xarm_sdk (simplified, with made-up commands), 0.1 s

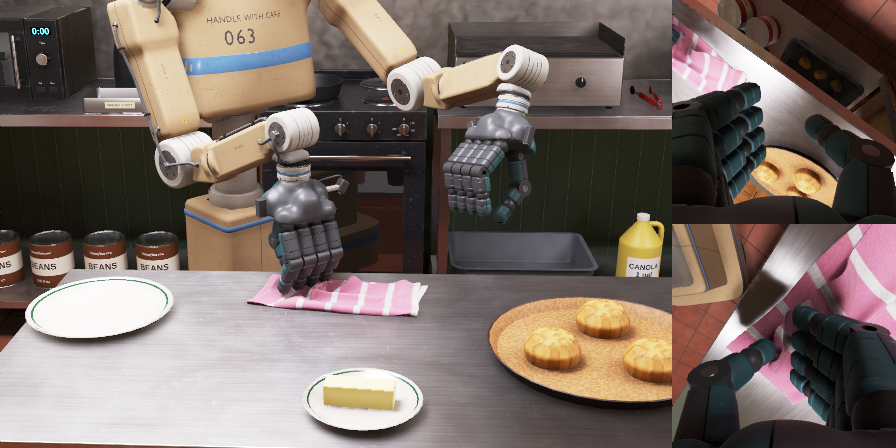R 477 -196 932, 2 0 -100, 99 -13 2, 18, tips 0 -24 180, 43 20 183, 14 20 183, -14 20 183, -43 20 183. L 655 118 1033, 7 -42 -91, 26 89 -39, 50, tips 0 40 180, 43 -36 183, 14 -36 183, -14 -36 183, -43 -36 183. Camera 1706 -1188 1592, -70 62 -34, 67 75 -1
right.set_servo_cartesian([476.5, -195.6, 931.8, 178.9, -0.2, 82.6])
right.set_gripper_position(96)
right.move_thumb(0.0, -23.9, 179.8)
right.move_index(42.7, 19.6, 183.0)
right.move_middle(14.2, 19.6, 183.0)
right.move_ring(-14.2, 19.6, 183.0)
right.move_little(-42.7, 19.6, 183.0)
left.set_servo_cartesian([655.2, 118.4, 1033.1, -156.9, 9.5, 167.9])
left.set_gripper_position(271)
left.move_thumb(0.0, 39.5, 180.4)
left.move_index(42.7, -36.2, 183.4)
left.move_middle(14.2, -36.2, 183.4)
left.move_ring(-14.2, -36.2, 183.4)
left.move_little(-42.7, -36.2, 183.4)

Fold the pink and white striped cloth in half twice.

right.set_servo_cartesian([480.0, -195.2, 932.3, 178.8, -0.2, 82.5])
right.set_gripper_position(61)
right.move_thumb(0.0, -20.8, 179.8)
right.move_index(42.7, 15.6, 183.0)
right.move_middle(14.2, 15.6, 183.0)
right.move_ring(-14.2, 15.6, 183.0)
right.move_little(-42.7, 15.6, 183.0)
left.set_gripper_position(270)
left.move_thumb(0.0, 39.1, 180.1)
left.move_index(42.7, -36.2, 183.8)
left.move_middle(14.2, -36.2, 183.8)
left.move_ring(-14.2, -37.1, 183.6)
left.move_little(-42.7, -37.1, 183.6)
